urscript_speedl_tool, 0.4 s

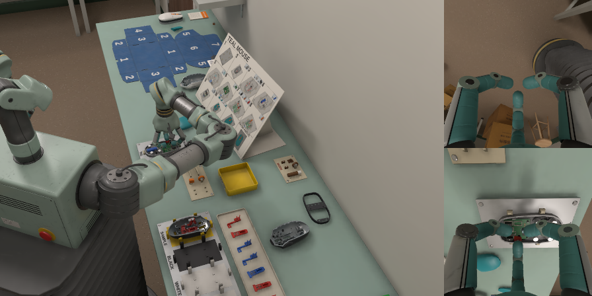R -179 1130 1174, 0 100 0, -98 0 21, 23, tips 0 -19 133, 16 9 132, -19 10 133. L -700 1042 1197, 0 100 0, 100 0 -4, 18, tips 0 17 133, 14 -9 133, -15 -9 132. Base. Camera 1175, 1 70 72, 100 -1 0

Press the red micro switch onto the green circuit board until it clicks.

speedl(in_tool([0.032, -0.027, 0.014, 0.03, -0.02, -0.39]), a=5) # right
rq_move(218) # right
set_thumb([0.000, 0.000, 0.000]) # right
set_index([0.000, 0.000, 0.000]) # right
set_middle([0.005, -0.002, 0.000]) # right
speedl(in_tool([0.000, 0.000, 0.000, 0.00, 0.00, 0.00]), a=5) # left
rq_move(222) # left
set_thumb([0.000, 0.000, 0.000]) # left
set_index([0.000, 0.000, 0.000]) # left
set_middle([0.000, 0.000, 0.000]) # left
set_base([0.000, 0.000, 0.000])
